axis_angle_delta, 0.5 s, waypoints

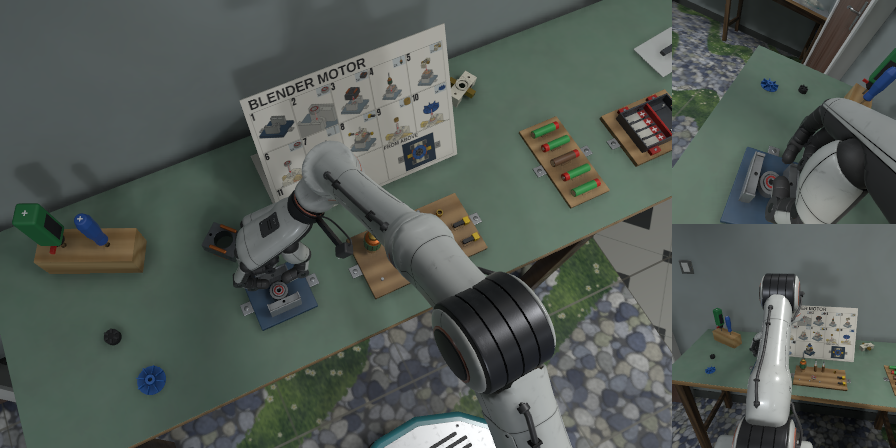R 645 132 869, -19 5 -98, 25 97 0, 9, tips 24 45 154, 25 88 157, 9 62 105, -14 57 94, -30 55 84. Base. Camera 299 199 1928, 34 -20 -92, -49 -87 0

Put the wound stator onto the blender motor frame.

position: 4.2 0.8 1.8; rotation: 0.06 0.16 -0.98 8.8; gripper: 4.3; thumb: -0.3 -2.4 2.1; index: -0.4 2.7 2.2; middle: 0.0 0.1 0.0; ring: 0.0 0.0 0.0; little: 0.0 0.0 0.0
base: 0.0 0.0 0.0
